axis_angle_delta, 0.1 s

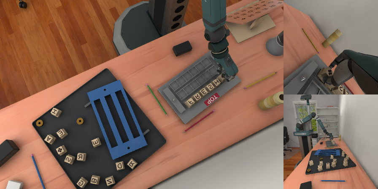R -31 616 815, 7 15 -99, -24 96 13, 13, tips 15 26 124, 16 63 126, 6 43 70. Base. Camera 441 767 1849, -10 -22 -97, -90 44 0

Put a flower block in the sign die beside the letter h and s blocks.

position: 0.0 0.0 -0.4; rotation: 0.14 0.78 -0.61 1.1; gripper: 0.0; thumb: 0.1 0.4 -0.1; index: 0.0 -0.4 -0.1; middle: 0.0 0.0 0.0
base: 0.0 0.0 0.0
